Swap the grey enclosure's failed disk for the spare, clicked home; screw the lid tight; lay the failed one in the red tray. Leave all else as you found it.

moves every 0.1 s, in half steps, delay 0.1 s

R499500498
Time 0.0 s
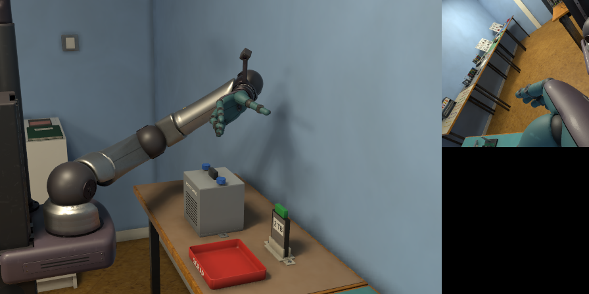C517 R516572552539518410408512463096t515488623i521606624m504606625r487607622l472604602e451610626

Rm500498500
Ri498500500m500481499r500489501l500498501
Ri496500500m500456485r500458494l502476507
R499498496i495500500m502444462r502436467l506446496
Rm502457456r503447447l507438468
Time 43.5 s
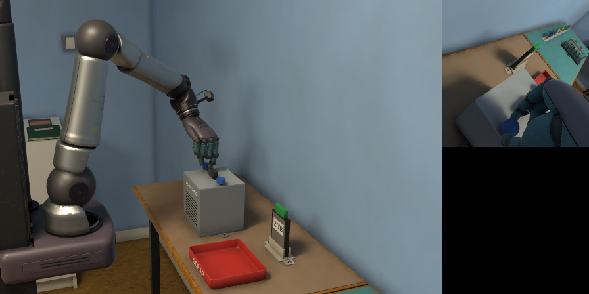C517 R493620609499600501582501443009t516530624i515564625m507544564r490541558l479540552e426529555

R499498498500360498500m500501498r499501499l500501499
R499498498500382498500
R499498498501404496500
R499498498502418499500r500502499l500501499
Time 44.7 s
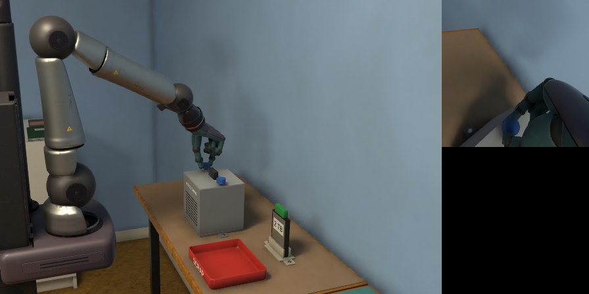C517 R493620608500600499567501574009t515531624i515566625m507545562r490543556l478542551e410528545

R502498500502414499500
R500498500502398499500
R500498500500376498500
R500498498500358500500
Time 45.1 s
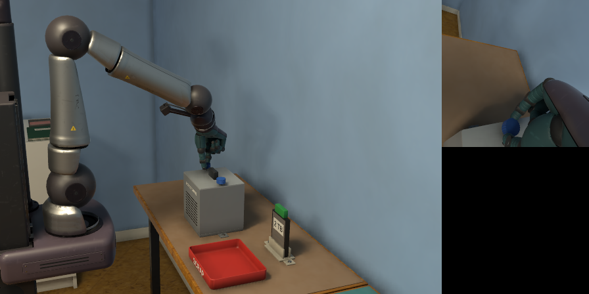C517 R493620609500600500513500599010t514530624i515565625m507545562r490543556l478542551e421528551

R500500498502348500500t502512497i502489497
R500500498502346500500
R499500498502344500500
R499500498500344500500
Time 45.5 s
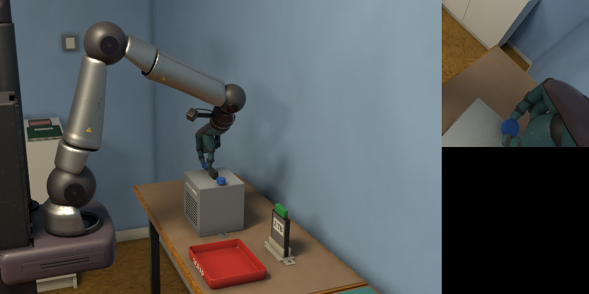C517 R493620609501600500442500581010t514530624i516564625m507545562r490543556l478542551e436531556

R499500498498348501500
R500498498498384501500
R500498498498432501500
R499498498
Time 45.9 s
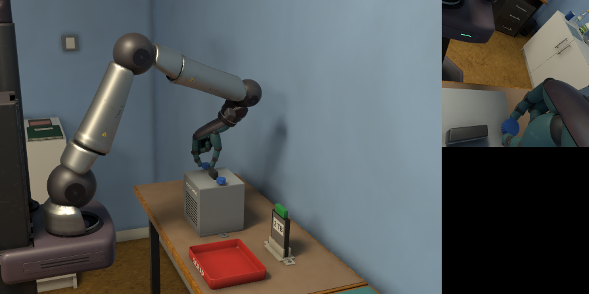C517 R493620609500600501402500518010t515530624i516564625m507545562r490543556l478542551e451538563

hold
hold
hold
hold
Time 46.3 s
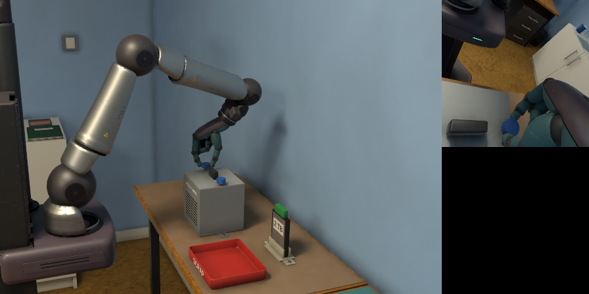C517 R493620609500600500401500511010t515530624i516564625m507545562r490543556l478542551e453539564

hold
R498500500
hold
hold
hold
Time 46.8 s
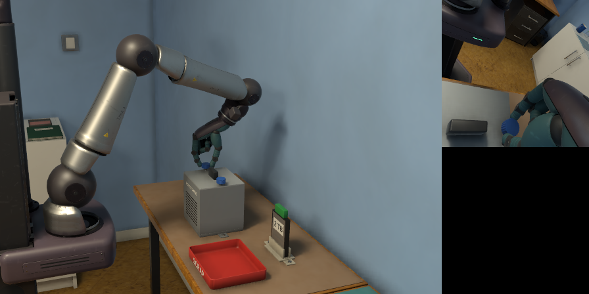C517 R493620609500600500401500511010t515530624i516564625m507545562r490543556l478542551e453539564

R498490500
R498482500499506498500
R496478499491526496500
R496480499482552489500
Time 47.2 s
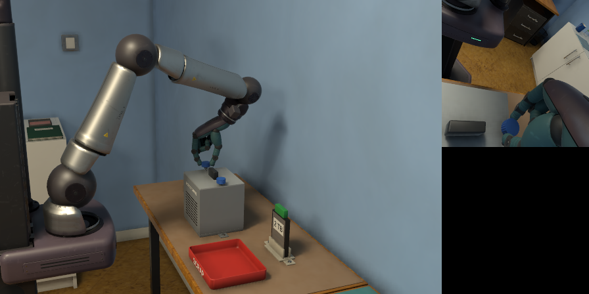C517 R493619609500600499401500512010t515530624i516565625m507545562r490543556l478542551e452539564

R498484501474584481500
R497484505467608473500t502512497
R496482507466622463500
R497484514468626455500
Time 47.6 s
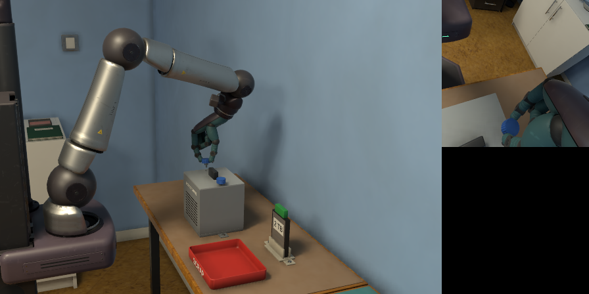C517 R493616609507598482418516555010t515530624i516565625m507545562r490543556l478542551e445535563

R499488539474622448500
R502492566479618443500
R504498583486608439500
R505504586489600437500
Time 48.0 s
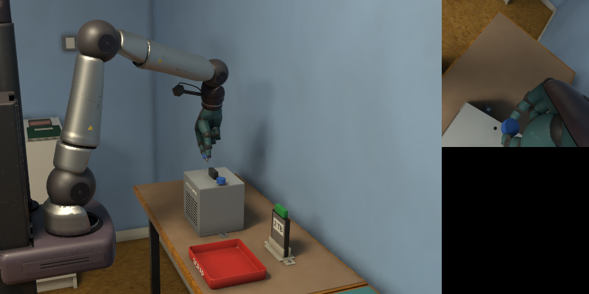C517 R494615615514590458479544587010t515530624i516565625m507545562r490543556l478542551e431530560

R505514580493592436500
R503538569496588435500e476510562
R502560558499584432500
R502588542501580430500
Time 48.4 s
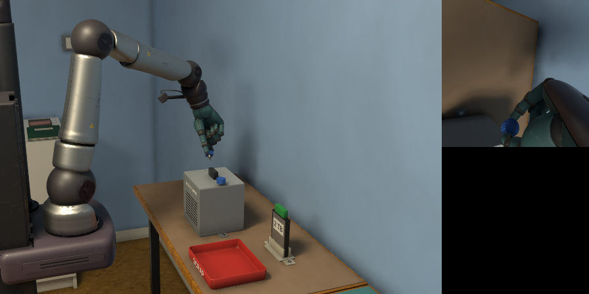C517 R495619628518581444548543577010t515530624i516565625m507545562r490543556l478542551e425531569

R500612527503578429500
R499632512505572429500
R499640504505566431500
R500632500504552441500
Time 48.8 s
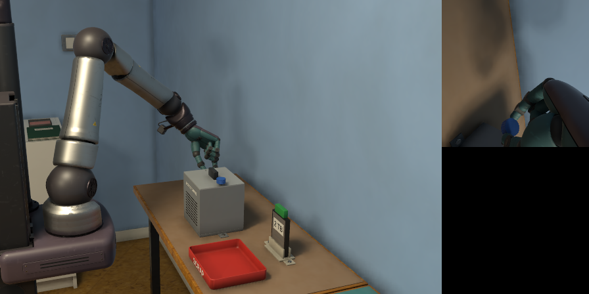C517 R495639631522574437586515548010t515530624i516565625m507545562r490543556l478542551e421540591

R500610498
R501580496
R499552496501504494500
R499532496500502498500
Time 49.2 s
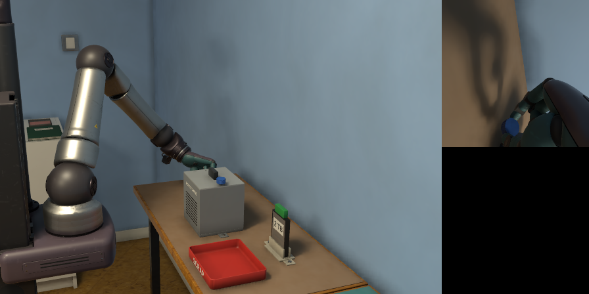C517 R495654631525571434593500536010t515530624i516565625m507545562r490543556l478542551e418551606

hold
hold
hold
hold
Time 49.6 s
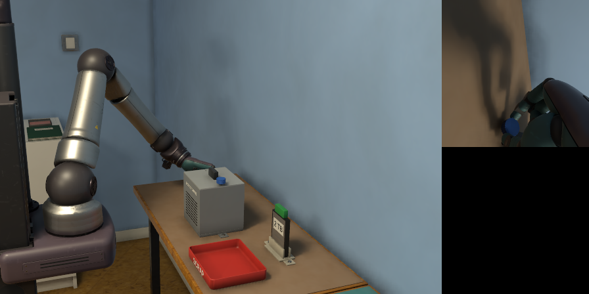C517 R495656631525571434594500535010t515530624i516565625m507545562r490543556l478542551e418552608

Rt501507498i501494498
R499500498500498500500t500501500i500499500
Rt500498500i500502500
Rt500496500i500504500
Rt500492500i500507500m500499502r500499502l500499501
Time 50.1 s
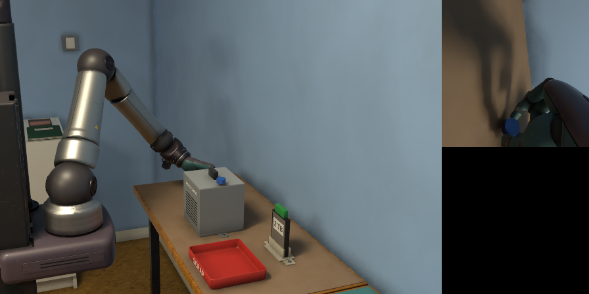C517 R495657631525571434593500536012t515528625i515566625m507545562r490543556l478542551e418552608

Rt500492500i500507500m500499506r500498504l500498504
Rt500495500i500503500r500499503l500499503
Rm499500506r500499506l501499505
R497484503502500500500t500506499i500496499m499500507r500499507l501499506
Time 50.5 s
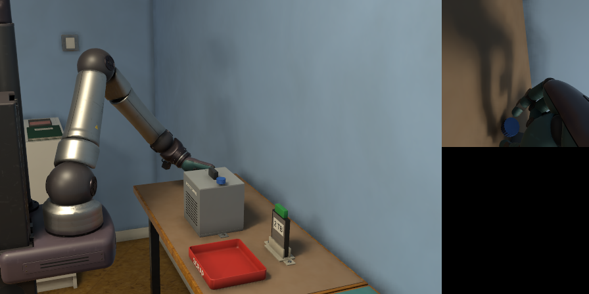C517 R495657631525571434593500536022t515521624i515573625m507544568r490541560l478540554e418552608

R497458512507500504500t501515497i501488497m500500503r500499504l501499503
R505436514526500519500t500506499i500496499m500500503r500500503l500500503
R519424505560500542500t501512497i501488497m500500499r500500499l500500499
R536422495583500554500t499493502i499505502m500500502r500500501l500500501
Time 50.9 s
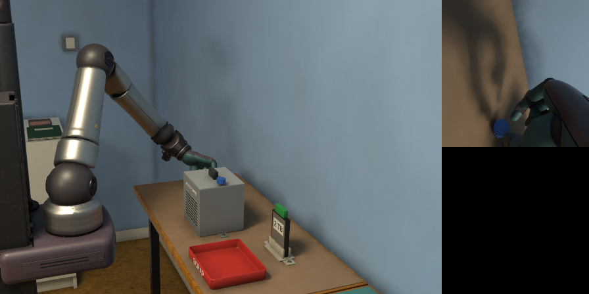C517 R496649634518580443593504536008t516531623i516565624m506544573r490541565l478539559e421545599

R547424487590500551500r500500501e550422348
R551426484588500543500e537446369
R549428477584506535500e529462386
R543426459581516532500e523468384
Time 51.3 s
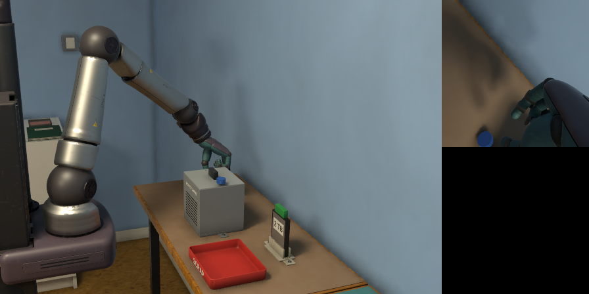C517 R502639633492599489591512540017t515525625i515569625m506544574r490540566l478539559e429534576

R531422444578526534500
R515414423569542536500
R495400406554564540500
R479404402533580543500
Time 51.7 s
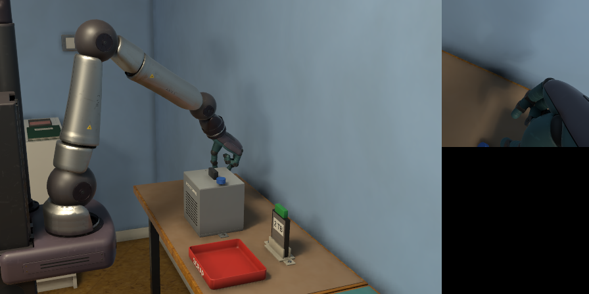C517 R505625624476592531595517525017t515524625i515569625m506544574r490541566l478539559e427529558

R476426416509584539500
R481454429487584534500
R488472441475586527500
R492478440467594518500
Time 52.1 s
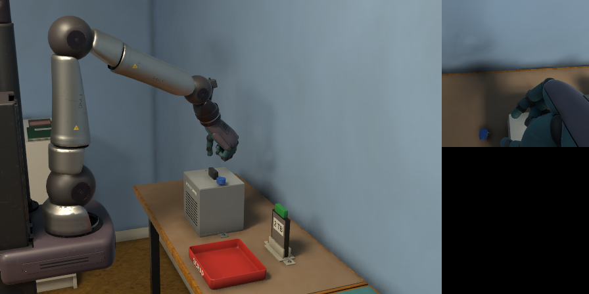C517 R501615612476587544591536480017t515524625i515569625m506544574r490541566l478539559e417528551

R491480438465604510500
R490478432464614497500
R489476427464622487500
R491476421466626479500
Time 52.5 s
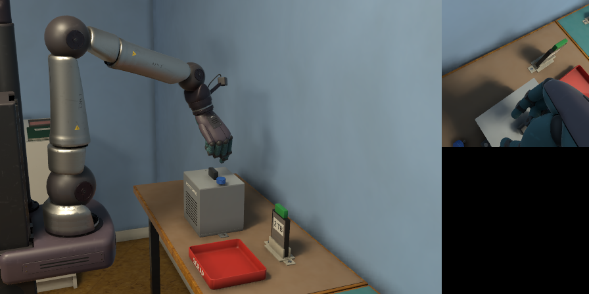C517 R500612601498594535560529426017t515524625i515569625m506544574r490541566l478539559e416528551

R496476417468628480500
R507482413467628492500
R517490416469626509500
R523510434477616533500
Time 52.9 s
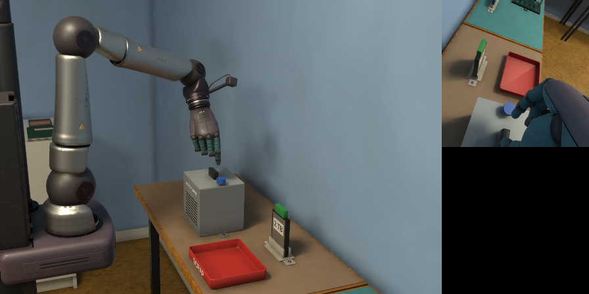C517 R501609589520597514505514401017t515524625i515569625m506544574r490541566l478539559e420528555

R521528456486598546500
R515544475496564540500
R507552487499534522500
R501552494
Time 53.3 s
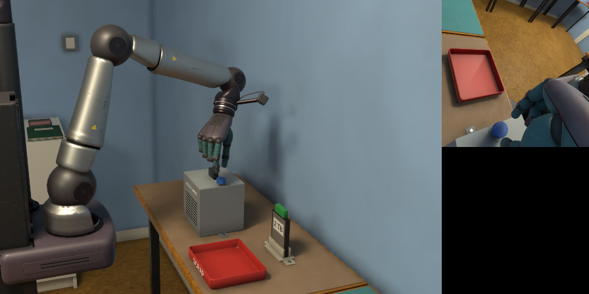C517 R504614581502600501454501411017t515524625i515569625m506544574r490540566l478539559e437534569

R499544496t501507500i500495500
R499530498
R500514498500498500500i500495500
Rt500503499i500497499
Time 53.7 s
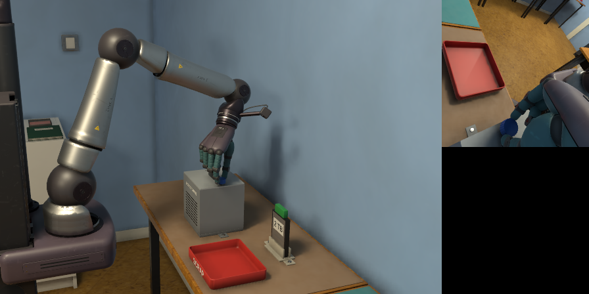C517 R504621581500600500451500413011t515528625i515566626m506544574r490540566l478539559e441536572

Rt501514496i502487496m500500498r500500498l500500499
Rt502524491i504478491m500500497r500500497l501500497
Rt503528489i505474490m500500497
Ri504475490m500500497r500500497
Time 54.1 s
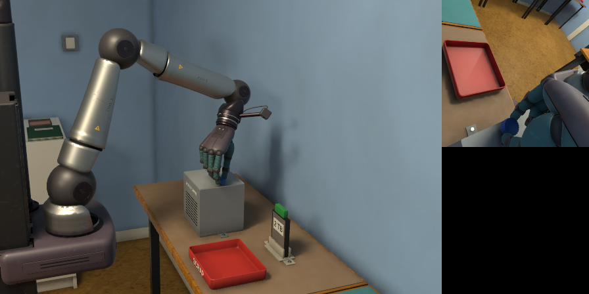C517 R504621581500600500452500412009t515530624i516564625m507544572r490540564l479539557e441536572

Ri501474489m500500497r500500497l501501498
R501498494500470500500t509526490m500500497l501501498
R499498496500424500500m500500497r500500497l500500498
R497498497500382498500t511528489i503476490m500500497l500500498
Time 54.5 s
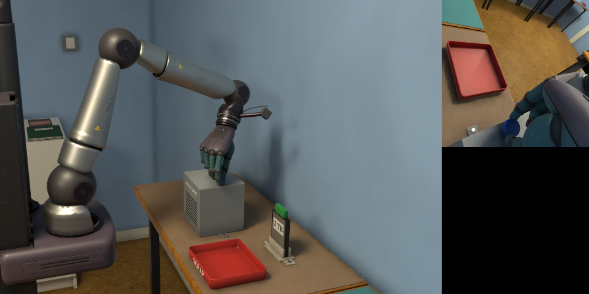C517 R504621581500600500465500406008t513530624i516563625m507544568r490540560l479540555e439535571

R499498498500358498500t508528489m500500497r500501497l500500498
R500498498500348498500
R500498498498346500500t504528489m500500497r500501498l500501498
R500500498498346500500
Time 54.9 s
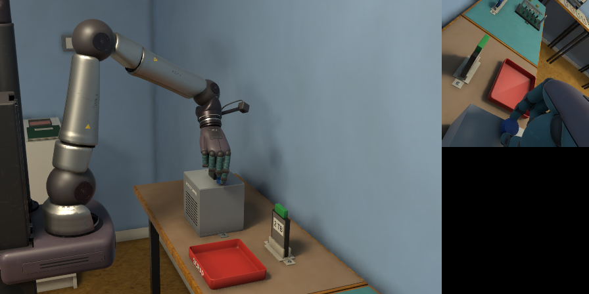C517 R504621581500600501545501411009t516530624i516564625m507544565r490541558l479540552e424529558

R500500500499346498500m500501498r499501498
R500500500500360498500
R500498500500380498500
R500500500500398498500
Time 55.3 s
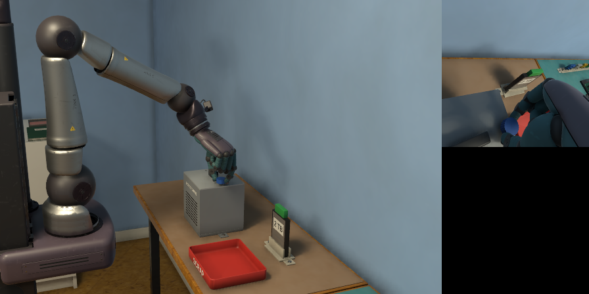C517 R504621580499600500593501464009t517531624i516564625m507545563r490542556l478541551e413528547

R500500502500410498500
R500500500500418498500
R500500500500426498500
R500500500500430498500
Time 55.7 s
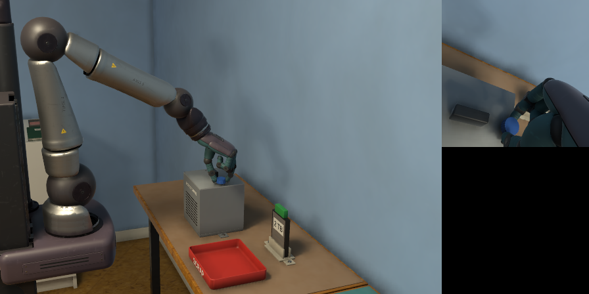C517 R504621580499600500598501519009t516531624i516564625m507545563r490542556l478541551e406528540

R500500500500432498500e510500484
R498500500500432498500
R498500500500430498500
R498500500500428500500
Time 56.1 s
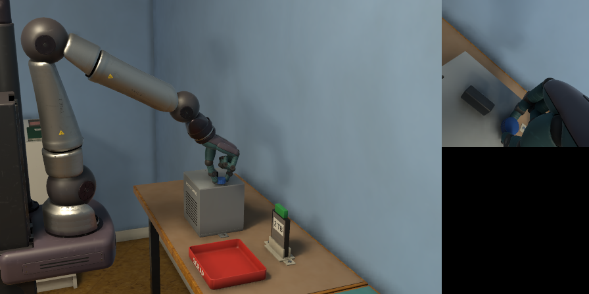C517 R504621580500600500587500550009t517531624i516564625m507545563r490542556l478541551e407528539

R498500501500426500500
R498500501500420498500t503526490r500501500l500501500
R498498501502406499500
R498498501502390499500
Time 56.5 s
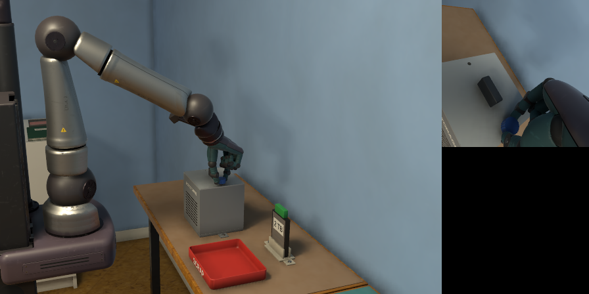C517 R504621580500600499553501585008t516532624i516565625m507545563r490543556l478542551e415528550

R498498501502372499500
R498500501502360500500
R498500501502350500500
R496500499501346502500e616550562
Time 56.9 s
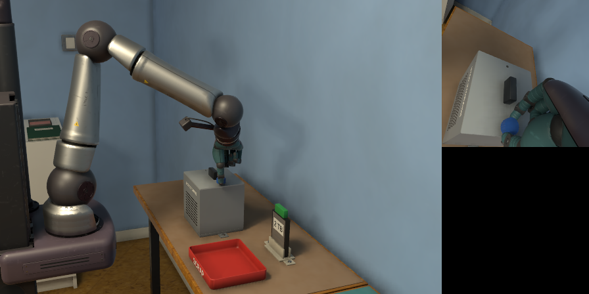C517 R504621580501600499492501600009t516531624i516564625m507545563r490543556l478542551e429531566

R496500499501346502500
R494500499499348504500t502524491i503477491e577534515
R497498497500416502500t501511497i501489497e541512483
R497496497500510502500t500499500i500501500
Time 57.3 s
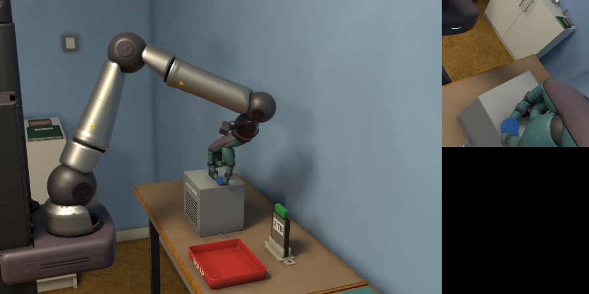C517 R504621581501600500416501555009t516530624i515564625m507545563r490543556l478542551e447539573

R497494497500592500500t500498500i501503500
R497492497502636500500t501496500i501505500
R499492498502650500500t501497500
R499492498502656500500i500502500e381456439
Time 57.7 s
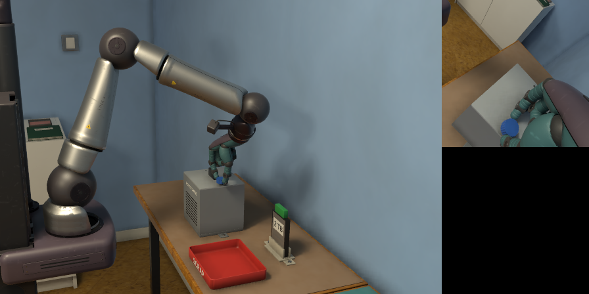C517 R504621581501600500452501588015t516527624i516568625m507545563r490543556l478542551e442535568

R499494498502652500500t500497500i500499500m500499503r500499502l500499502
R499496498502646500500t499498500i499500500m500499507r500497504l501498503
R499498498502632499500m500498508r500498506l501498506
R499498498502612499500m500499507r500499503l500500504
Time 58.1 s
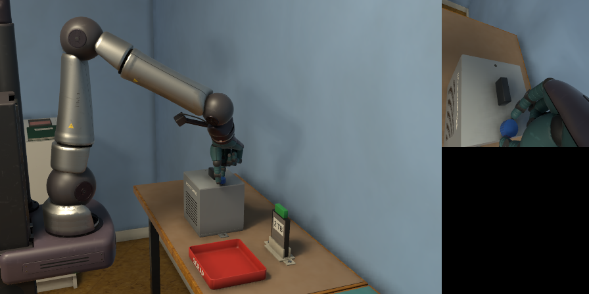C517 R504620581499600499533501594017t516524624i516569625m507544567r490541559l478540553e423529557

R499498498500594498500m500500505r500500502l500500503
R500498498500582498500t499500500m500500502r500500502l500500502
R502496500501576496500m500501502
R502496500501572496500r500500502
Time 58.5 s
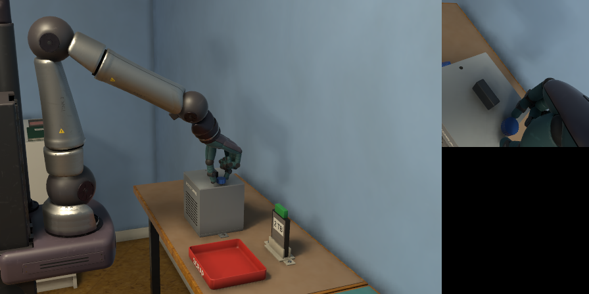C517 R504620580499600500577501564017t515524624i515569625m507543573r490540563l478540558e410528543

R500496502500570498500r500500502l501500501
R500498500500570498500r500500502
R500498500500570498500r500500502
R502498499500574498500l500499501
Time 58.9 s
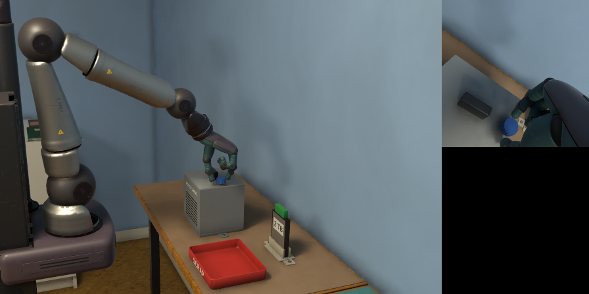C517 R503620581499600500596501529018t515524624i515569625m507544574r490540565l479540559e405528540

R502498499500578500500
R502498499500584498500
R502498499500592498500
R502498499500612498500
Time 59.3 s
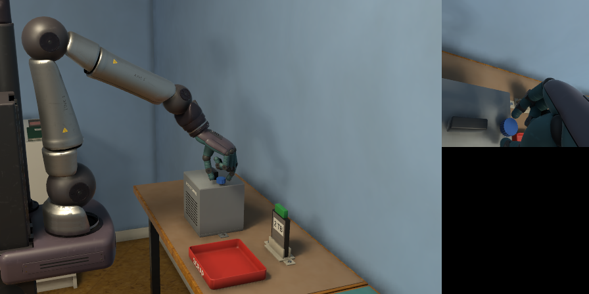C517 R504620581499600500599501486018t515524624i515569625m507544574r490540566l478539560e407528543

R502498499500632500500
R502500499500648500500
R500502498500654500500
R498506500500654500500
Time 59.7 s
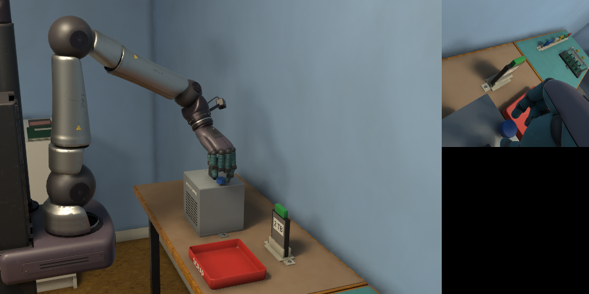C517 R504620581500600501564501423018t515524624i515569625m507544574r490540566l478539560e418528551

R496506499500654502500
R496508499500654502500
R498506500500642502500t500505500i500497501
R498504500500598502500
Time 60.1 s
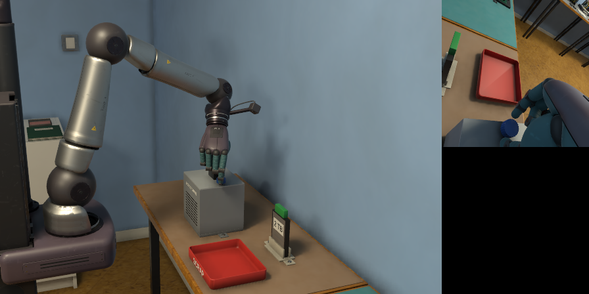C517 R504621581501600500482501402018t515524624i515569625m507544574r490540566l478539560e436532564

R499502498501554502500t500505500i500496500
R497500497501520502500t500502499
Rt501509497i501490497m500500499r500500499l500500499
Rt502520494i503480494m500500497r500500497l501500497
